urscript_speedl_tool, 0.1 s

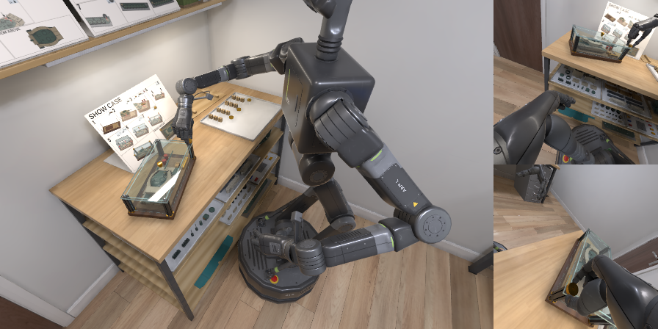R -249 675 843, -2 100 -3, -11 -4 -99, 14, tips 16 26 125, 15 66 126, 7 45 69, -10 41 63, -21 41 56. L 90 750 438, 14 66 74, 98 -21 1, 96, tips 15 12 123, 21 -106 124, 4 -106 125, -13 -107 122, -28 -104 102. Base. Camera 804, 0 70 71, 100 -1 0

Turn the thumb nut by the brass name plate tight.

speedl(in_tool([0.000, 0.000, 0.000, 0.00, 0.00, 0.00]), a=5) # right
rq_move(209) # right
set_thumb([-0.051, 0.008, 0.004]) # right
set_index([0.058, 0.000, -0.001]) # right
set_middle([0.000, 0.000, 0.000]) # right
set_ring([0.000, 0.000, 0.000]) # right
set_little([0.000, 0.000, 0.000]) # right
speedl(in_tool([0.000, 0.000, 0.000, 0.00, 0.00, 0.00]), a=5) # left
rq_move(0) # left
set_thumb([0.000, 0.000, 0.000]) # left
set_index([0.000, 0.000, 0.000]) # left
set_middle([0.000, 0.000, 0.000]) # left
set_ring([0.000, 0.000, 0.000]) # left
set_little([0.000, 0.000, 0.000]) # left
set_base([0.000, 0.000, 0.00])
